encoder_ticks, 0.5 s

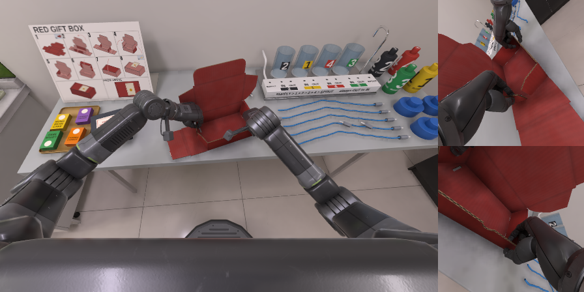R joints 25 19 -39 107 0 -85 21, 481 -133 897, 11 -28 -96, 97 25 4, 8, tips 15 30 124, 16 62 124, 6 44 69, -10 41 61, -21 40 55. L joints 40 35 -50 97 62 -56 -30, 490 92 907, 21 -3 -98, -36 93 -10, 0, tips 11 -45 123, 16 -55 126, 6 -45 63, -10 -43 56, -22 -42 51. Torso joints 378. Base. Head 0 58. Camera 58 0 1456, 53 0 -85, 0 -100 0
2335,2262,1605,3263,2053,1084,2286,8,15,30,124,16,62,124,6,44,69,-10,41,61,-21,40,55,2504,2443,1484,3146,2753,1411,1703,0,11,-45,123,16,-55,126,6,-45,63,-10,-43,56,-22,-42,51,378,0,0,2048,2048,2708

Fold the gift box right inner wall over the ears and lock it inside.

2380,2326,1570,3265,2184,1122,2127,26,15,19,124,15,76,126,6,44,75,-10,41,66,-21,39,59,2501,2439,1479,3132,2755,1410,1695,0,20,-77,104,24,-20,104,6,-44,63,-10,-43,56,-21,-42,51,378,0,0,2048,2048,2708
